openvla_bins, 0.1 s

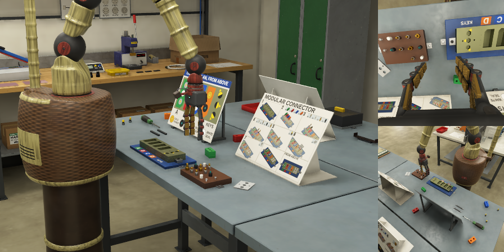R 23 30 2146, -1 97 25, -47 -22 85, 76. Base. Camera 725, 0 -97 -26

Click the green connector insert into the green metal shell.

136 131 145 127 134 129 148 128 128 128
